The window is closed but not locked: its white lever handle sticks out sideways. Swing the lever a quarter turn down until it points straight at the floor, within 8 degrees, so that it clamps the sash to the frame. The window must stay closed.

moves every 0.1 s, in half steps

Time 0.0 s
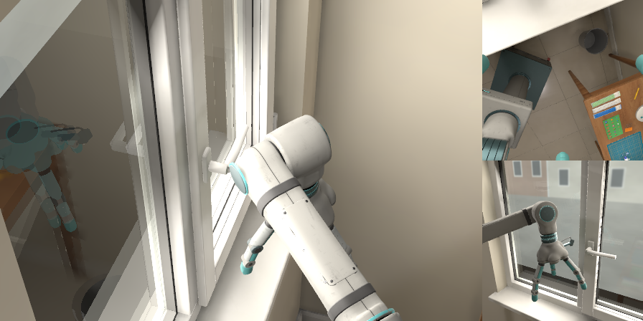C544 R524775480506599515592489537185t500394679i591553679m409553679e557746378

Rt500501500i499500500m501500500
R502498500500496502500t500512500i490494500m510494500
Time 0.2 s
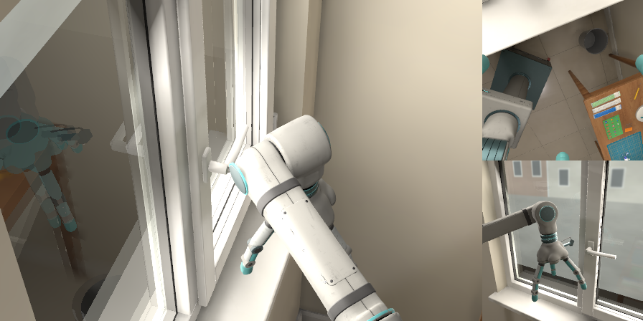C544 R524775480506599515592489537185t500395679i590552679m410552679e557746378

R502496502501490504500
R503492505503484507500t500510499i491495499m509495499
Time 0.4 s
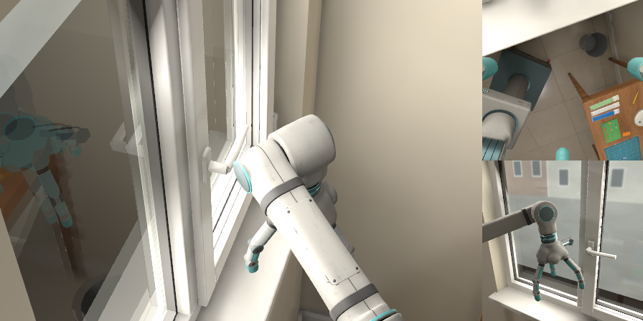C544 R524775480503599516591490541169t500406679i582547679m418547679e557746377

R505490507504478509500t500507499i491495499m509495499
R508488510506472513500t500506500i490495500m510494500
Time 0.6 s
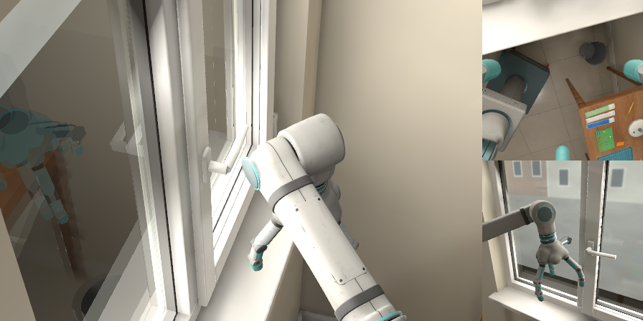C544 R524774481498598518587493550159t500410679i577544679m423544679e558746376

R510488510506468513500t500506500i490494500m510494500
R510486512508466514500t500506500i489494500m511494500
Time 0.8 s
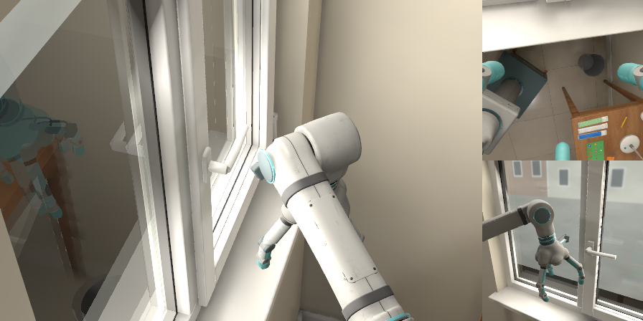C544 R525772483491598519580496560147t500414679i570541679m430541679e558746375

R510484512510466514500t500507500i490494500m510494500
R510484510512466514500t500508500i490494500m510494500
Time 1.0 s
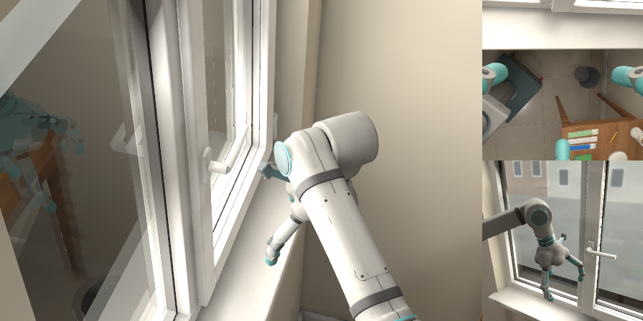C544 R526771484482596521571498570134t500418679i564537679m436537679e558746374

R510484510512466514500t500508500i490494500m510494500
R510484512514468513500t500509500i490494500m510494500
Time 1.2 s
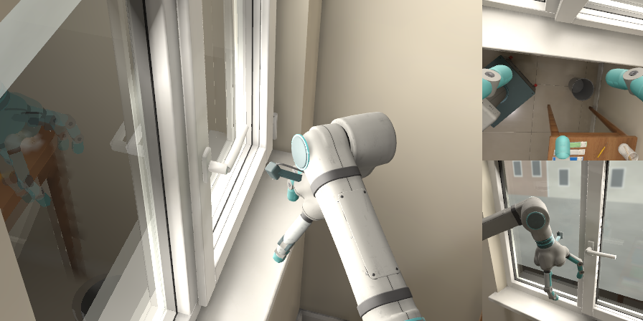C544 R527769485475594523562498579121t500423679i558534679m442533679e558747373

R512484512514468513500t500509500i490494500m510494500
R512484512514468513500t500509500i490494500m510494500
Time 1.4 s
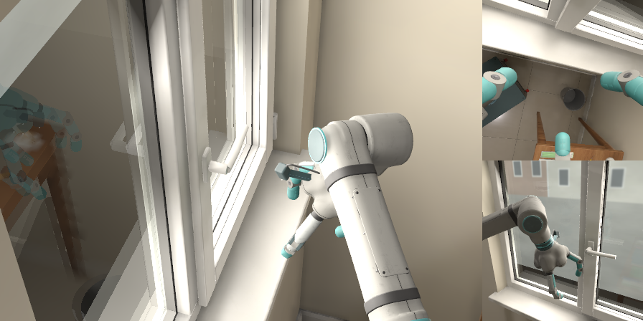C544 R528767487467591524552496585108t500429679i552530679m448530679e558747373

R512484512516468513500t500509500i490494500m510494500
R512484512518468512500t500511500i490494500m510494500
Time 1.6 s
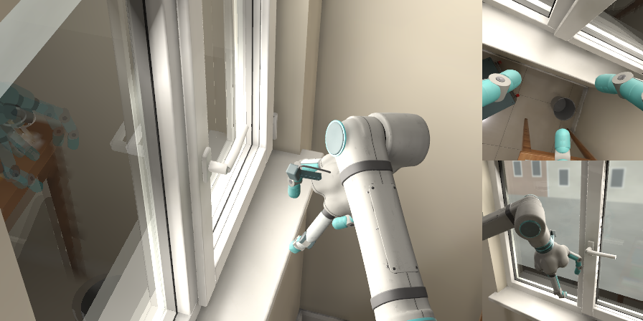C544 R529765488460588525541493591096t500435679i546527679m454527679e557746373

R512484512520470512500t500512500i496497500m504498500
R510486512520470512500t500512500i496498500m504498500
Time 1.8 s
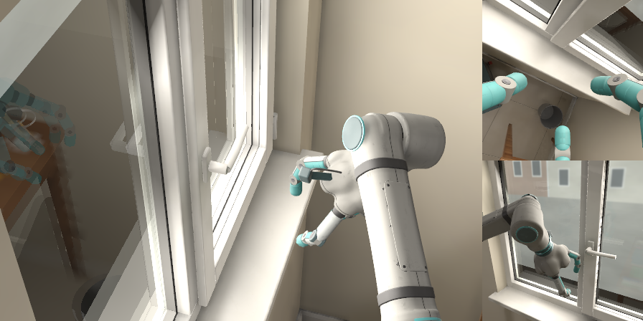C544 R530763490453584527531487594085t500443679i543525679m457525679e557746373

R510486510520470512500t500512500
R510486512522472512500t500503499i493496498m507496498
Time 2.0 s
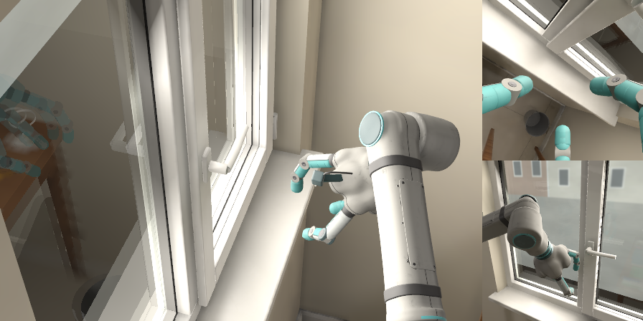C544 R530762491446580528521481596078t500450679i541524679m459524679e557746374

R512486512524472513500t500511497i482490494m518490494
R510486512524472511500t500504499i495497499m505497499
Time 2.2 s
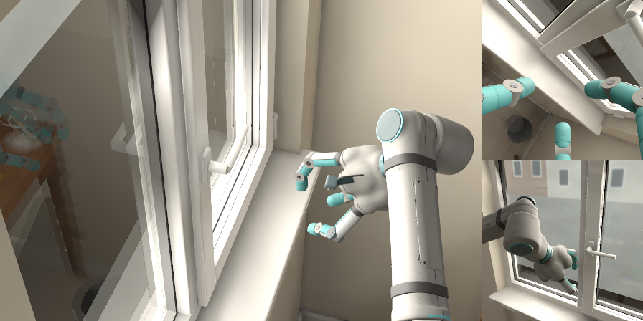C544 R531760492440574529511472595060t500454677i532518676m468518676e556746374

R510486512524474511500t500511498i491495497m509495497
R508488512526474511500t500497502i511506503m489506503
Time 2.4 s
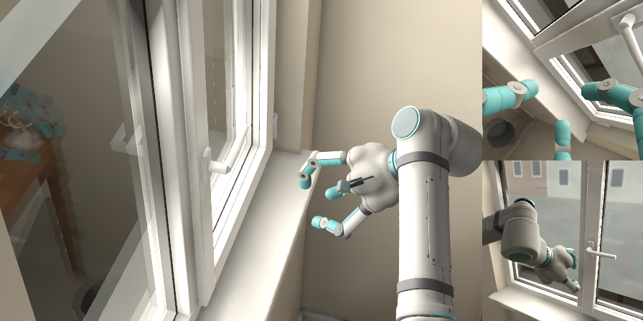C544 R532758493434569530503463593056t500458677i531518676m470518676e556746376

R508490512526476511500
R508490512526476511500m490506503
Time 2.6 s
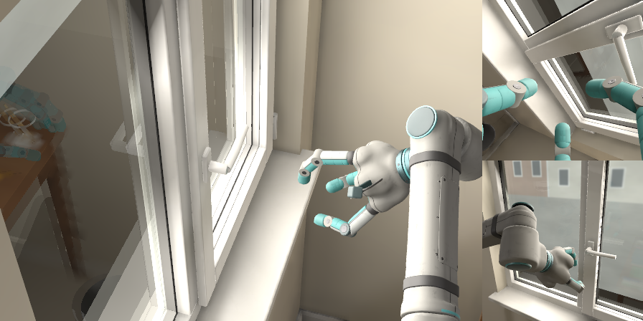C544 R533757495429563530496454589071t500453679i539522678m461522678e556746377

R506488511528476512500
R506490511530478512500i501501501
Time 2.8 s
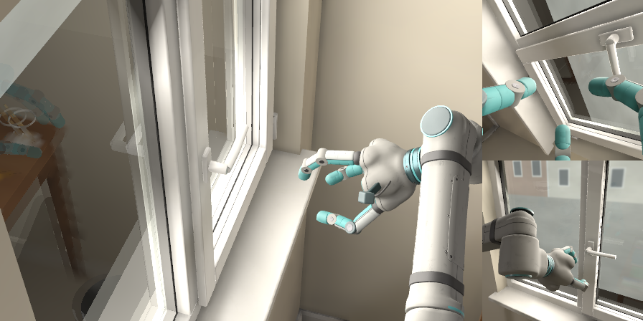C544 R533756496423557530491444582075t500453679i541523678m459524679e556746378

R504490509530480512500
R504494509530480512500
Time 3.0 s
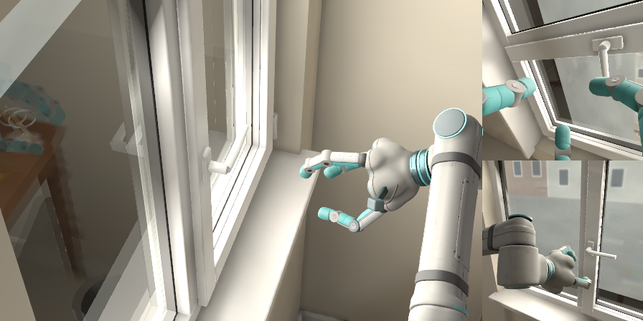C544 R533754497419550530487434574075t500453679i541524679m459524679e557746379

R502494511530482512500
R502494511532484512500
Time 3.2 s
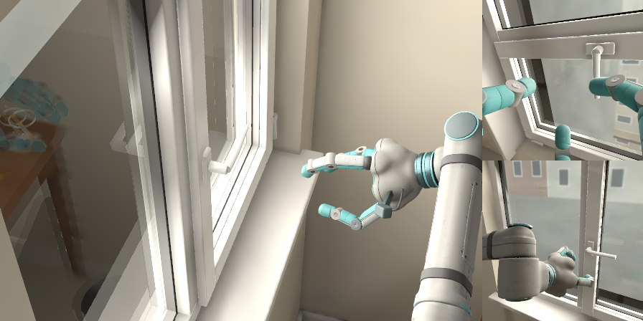C544 R533753498415543530485426565075t500453679i541524679m459524679e557747380

R500494510532484512500
R500496508533486510500
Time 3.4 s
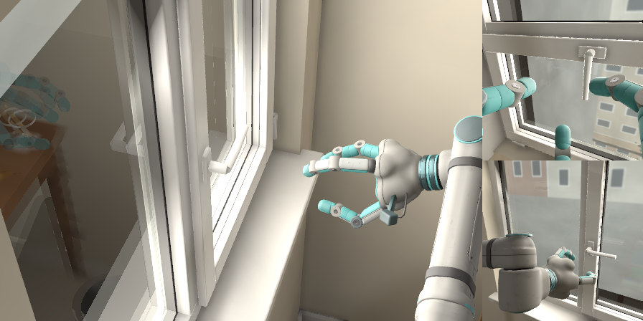C544 R533753499412537530485419557075t500453679i541524679m459524679e557747381

R499498508531486510500
R499498506527490509500
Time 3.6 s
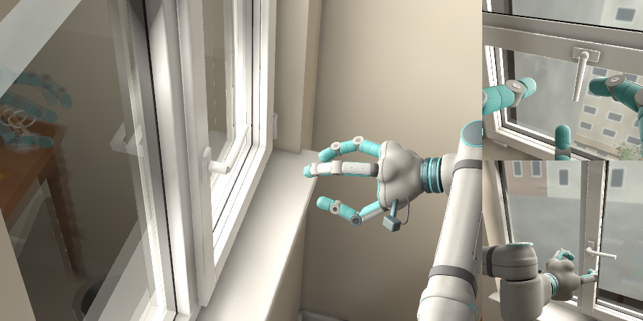C544 R533752500409531529485412546075t500453679i541524679m459524679e558747382

R497500506523492508500
R497498504517494507500
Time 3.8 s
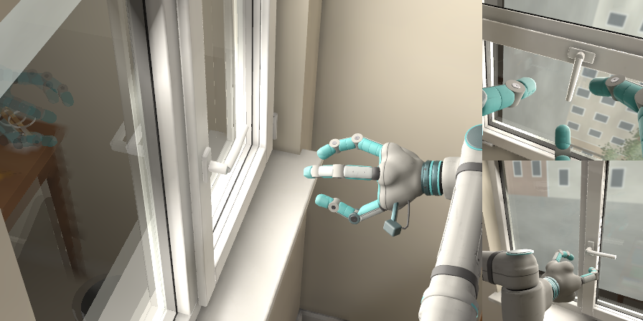C544 R533752500407524529487408536075t500453679i541524679m459524679e558747383

R499502504511496504500
R500500502507498503500
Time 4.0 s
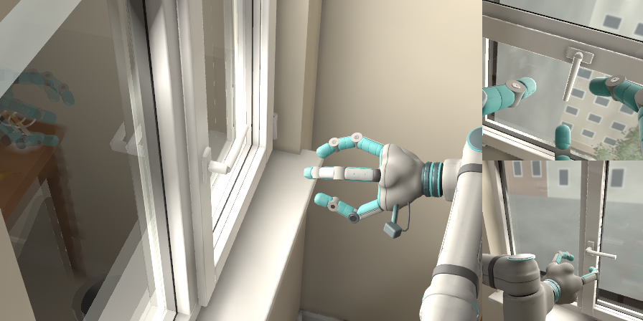C544 R533752501407522529488406532075t500453679i541524679m459524679e558747384

hold
R500500500
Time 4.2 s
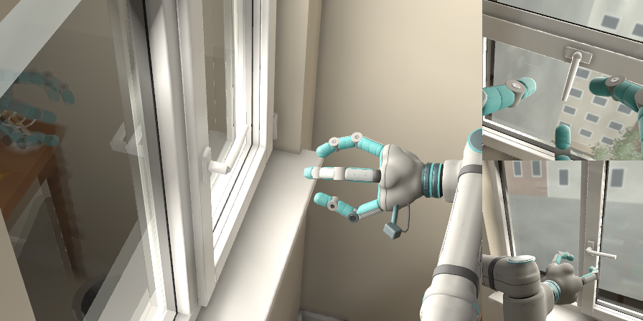C544 R533752501406521529489406532075t500453679i541524679m459524679e558747384

hold
Rt500501500i499499500m501499500
R490500510504498501500t500512500i489494500m510494500
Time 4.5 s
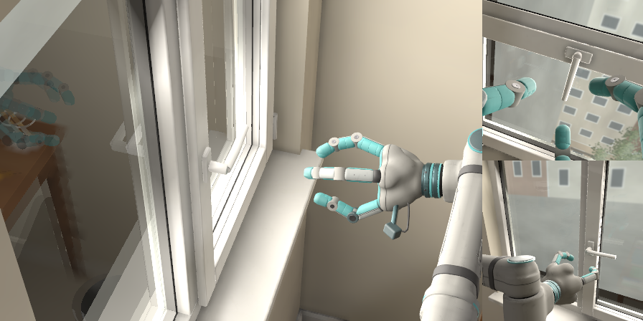C544 R532752501406521529489406531074t500453679i540523679m460523679e558747384

R473500523511498504500
R458502541517498507500t500512500i490494500m510494500
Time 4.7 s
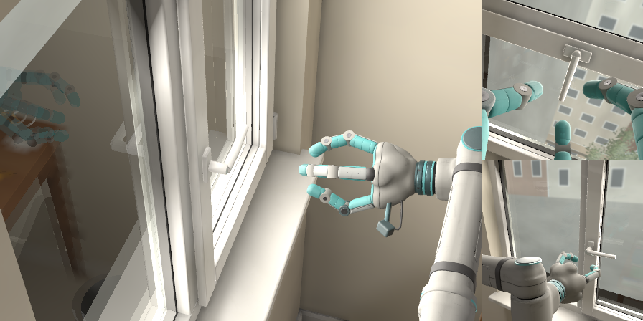C544 R529752504406517529490404526055t500463679i532519679m467519679e559747385

R447502555523498508500t500505499i494496498m506496498
R441504564526498511500t500513495i483490492m517490493
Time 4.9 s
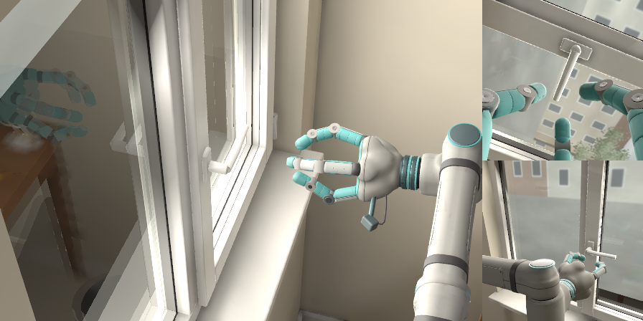C544 R522752511405512529493402517047t500467678i528516678m471516678e559748389

R439504566526500511500t500505498i493496497m506497498
R437504561523500508500t500509497i488493495m511494496
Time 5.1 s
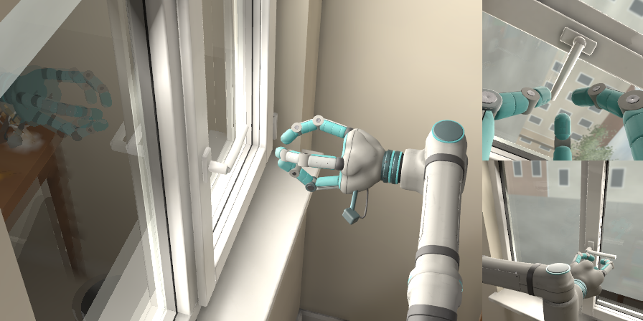C544 R516752518404506529496400507030t500473676i520512675m479512675e560749394

R437502553519502508500t500494503i508505504m492505504
R441500542513502507500i509505504
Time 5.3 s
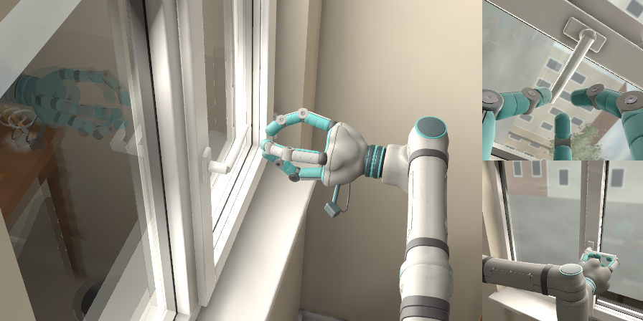C544 R509752524404501529499400501033t500472677i521512676m478513676e560750398

R450500529
R460500519
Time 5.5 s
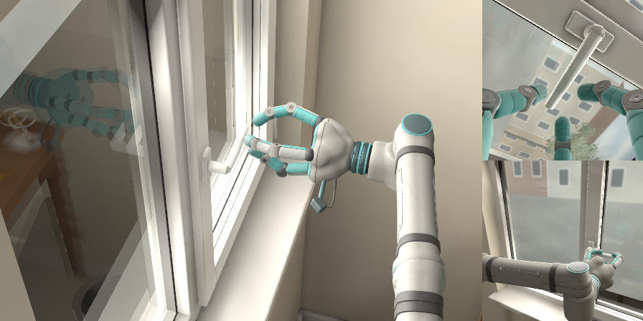C544 R503752526404500529500400500045t500468678i528516678m472516678e559750401

R469500512
R480498506
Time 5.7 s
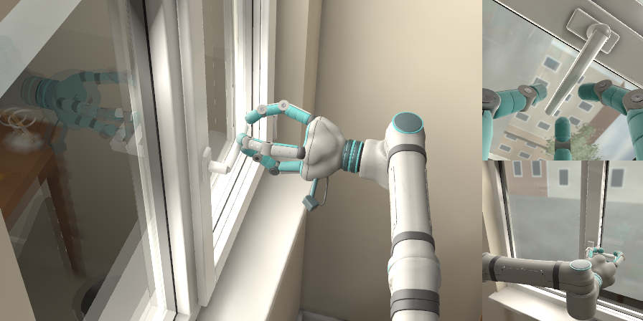C544 R500752528404500529500400500046t500468679i528516678m472517679e559750402

hold
hold
Rt500501500
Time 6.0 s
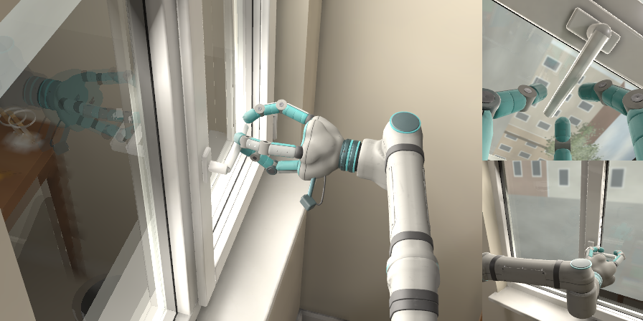C544 R500752528404500529500400500046t500468679i528516678m472517679e558750402

Rt500505500i497498500m504498500
R500500500
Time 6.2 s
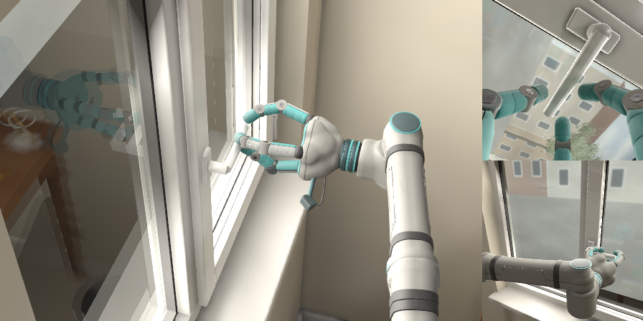C544 R500752528404500529500400500045t500469679i528516678m472516679e558750402

Rt500505500i497498500m504498500
Rt500504500i496498500m504498500
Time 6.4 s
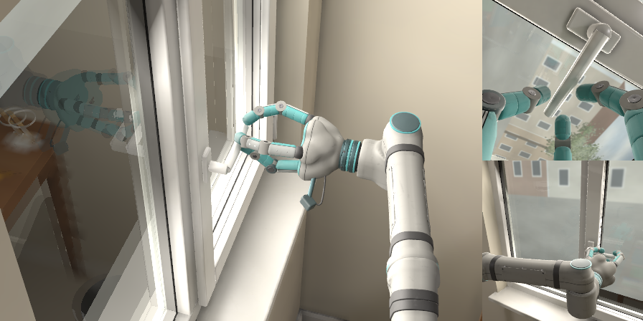C544 R500752528404500530500400500037t500473679i525515678m475515679e558750402

Rt500504500m504498500
Rt500504500i496498500m504497500
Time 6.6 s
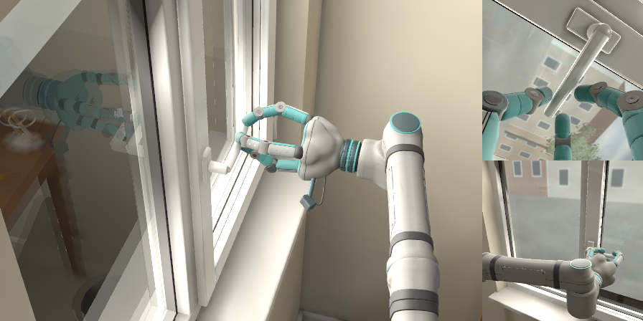C544 R500752528404500530500400500032t500476679i523513678m478513679e558750402

Rt500504500i496498500m504497500
Rt500504500m504497500
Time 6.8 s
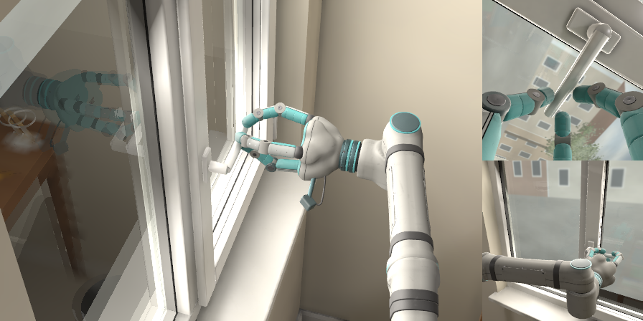C544 R500752528404500530500400500027t500478679i521512679m480512679e558750402

Rt500504500i496498500m504498500
Rt500499500i496498500m504498500
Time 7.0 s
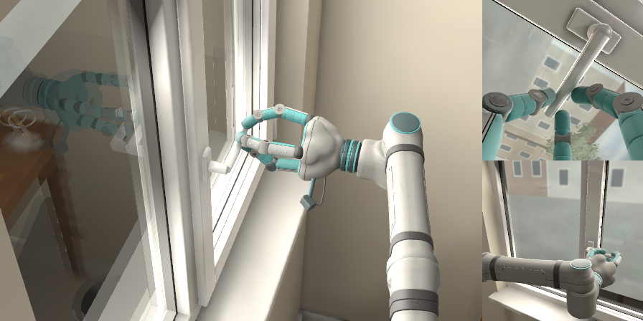C544 R500753528404500530500400500023t500479679i519511679m482511679e558750402

Rt500499500i496498500m504498500
Ri496498500m504497500
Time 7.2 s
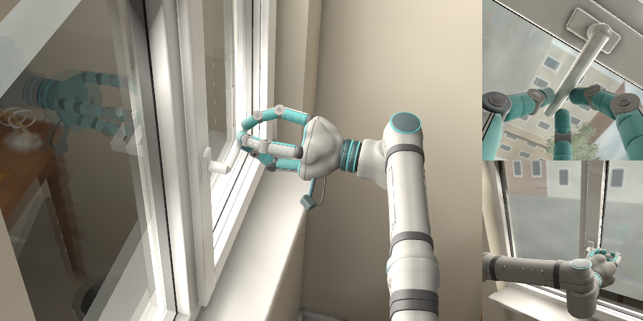C544 R500752528404500530500400500021t500478679i517510679m484510679e558750402

Ri496497500m505497500
Ri496497500m505497500
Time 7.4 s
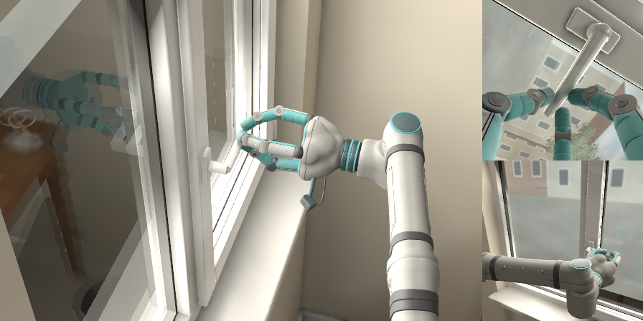C544 R500752528404500530500400500019t500478679i515509679m486509680e558750402

Ri496497500m506496499
Ri495497500m506496499
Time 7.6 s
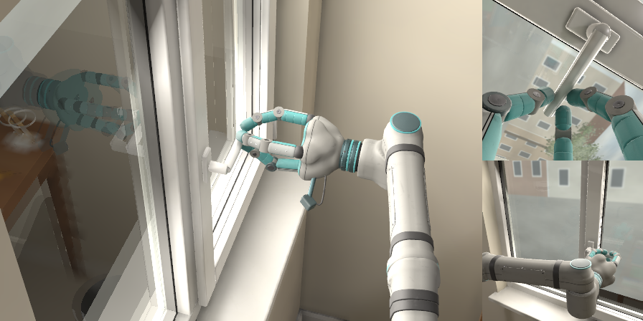C544 R500752528404500530500400500016t500477679i514509680m488508680e558750402

Ri495496500m506495499
Ri494496499m506495499
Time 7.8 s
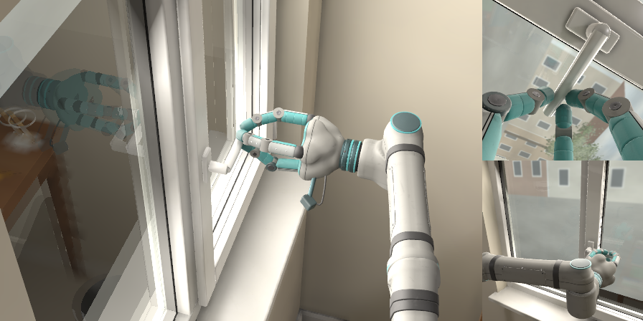C544 R500752528404500530500400500014t500477679i512508681m490508681e558750402

Ri493495498
Rt500508497i490493494m510492494
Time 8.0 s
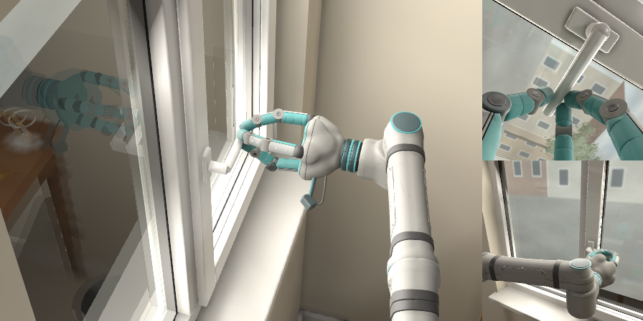C544 R500752528404500530500400500012t500477680i509507680m491507681e558750402

Rt500519490i479486483m522485482
Rt500528484i469480471m533479469
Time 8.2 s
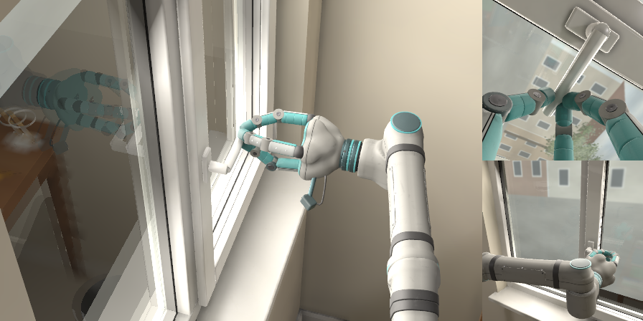C544 R500752528404500530500400500007t500479679i507506679m493506679e558750402

R495508503t500523487i474483478m528482476
R493516505t500518491i479486483m523485482
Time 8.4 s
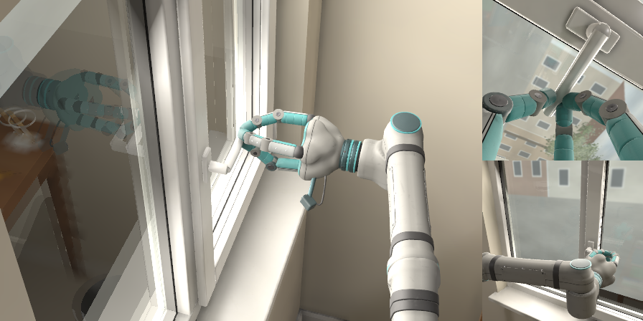C544 R500752528404500530500400499006t500480678i507507679m494506679e558750402

R491528504496502501500t500514493i483488487m518487486
R491540504489502502500t500509496i488490492m513489491
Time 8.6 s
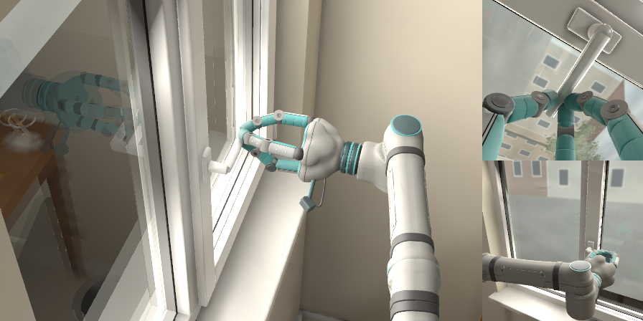C544 R500753528405499531502400500006t500485676i507510679m494510680e558750401

R489552502479500504500t500502499i493491495m508490494
R486566499466498508500t500498501i494490495m507489494
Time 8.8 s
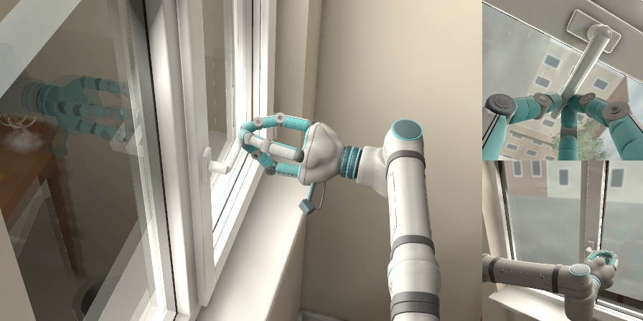C544 R501755527405498531505400508013t500488675i507516680m493517681e558750401

R484572497460498509500
R483570493458498506500t500499500i492483493m509481492
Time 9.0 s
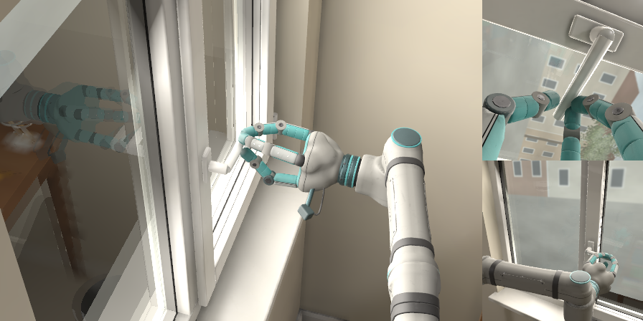C544 R500759526405497531510403521019t500485676i507519681m493520681e558750400

R480562488458496506500t500501499i491480492m510478491
R478560486458496506500t500502499i490479491m511477490
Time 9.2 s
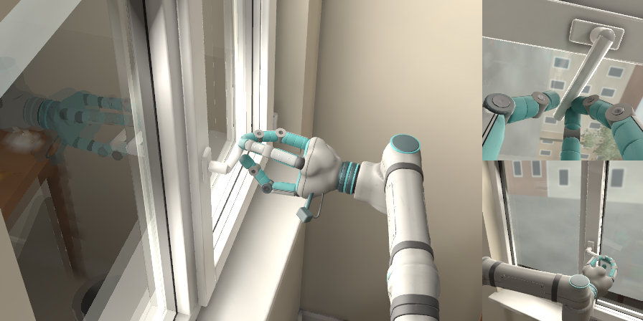C544 R500763525405497531514407534018t500486675i507519680m493520681e558750399

R479558482458496506500t500503499i489478491m513476490
R478556477458496506500t500503499i488478490m514476489
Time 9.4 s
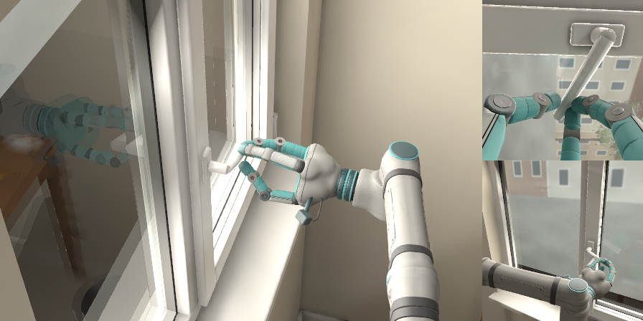C544 R500766524405497532519413546017t500488675i507519681m493520681e558750398

R477552473458496506500t500503499i487477489m515475488
R475548471458494506500i487477488m515475487
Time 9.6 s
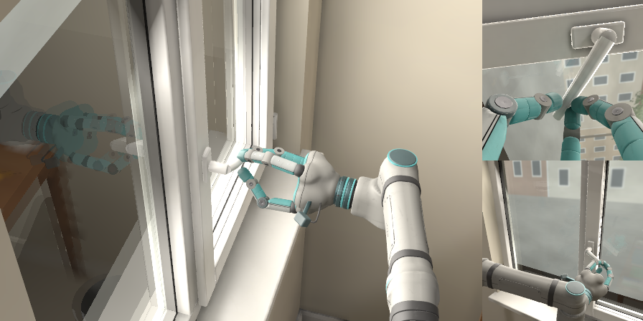C544 R499769522406497533522422558015t500489674i507519680m493520681e558750396

R473544468460494507500t500502499i487476487m515474486
R474542467460494507500t500502498i486476486m516474485
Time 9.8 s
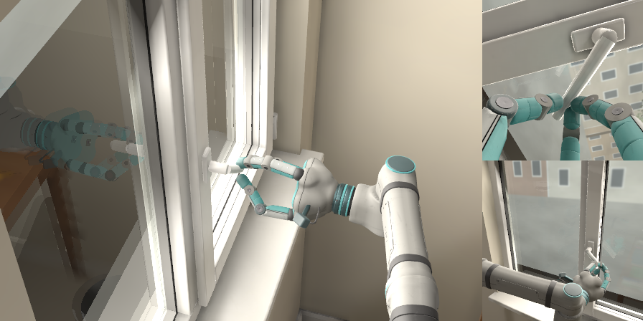C544 R498771520406498533526431568013t500490674i507518680m493518681e558749394

R473538462460492507500t500503498i486476486
R473534460462492509500i485476486m517475485
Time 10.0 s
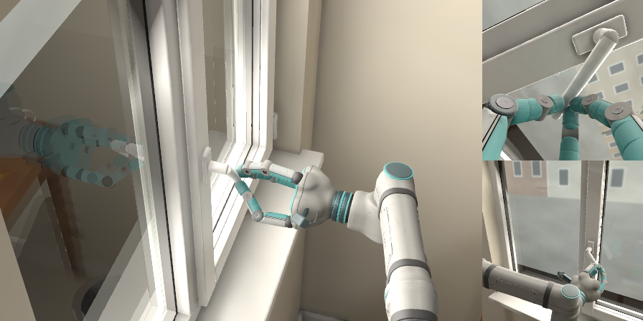C544 R497773517406498533528443577010t500492672i507517679m493517680e557749392

R473530458462494509500t500502499i485476485m517475484
R472526454462492507500t500502499i484476484m517475483
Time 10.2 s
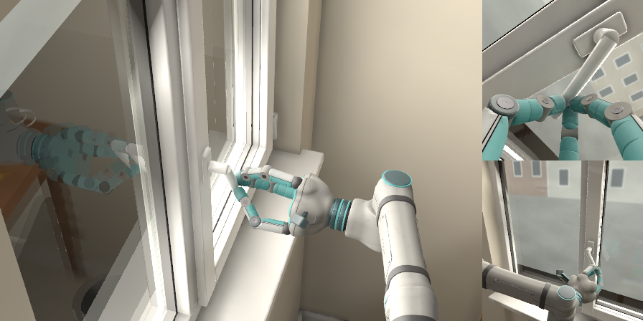C544 R496775514406498533531455584008t500493672i507516679m493516680e557749390

R471522452462492507500t500502499i484476483m518475482
R471518452462492509500t500503499i484476483m518476482
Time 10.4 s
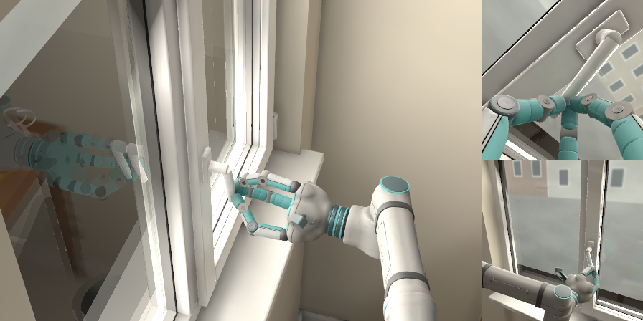C544 R495776511406499533532468589007t500494672i507516679m493515679e557748386

R471512450462492509500t500499501i487479487m515478486
R471508450464492509500t500495503i491481492m510481491
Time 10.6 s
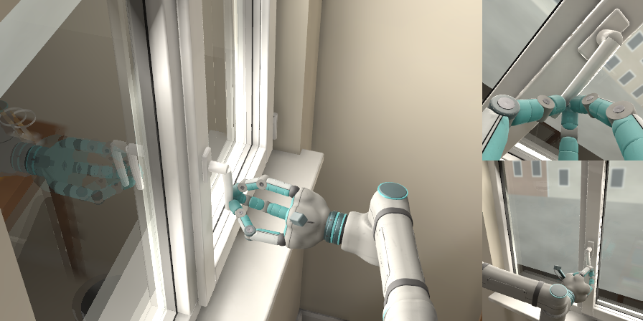C544 R494777507406500533533482593008t500493672i508516679m493515679e557748383

R472504452468492510500t500492504i495484495m506484494
R474502456474492507500t500492504i496485496m505485495
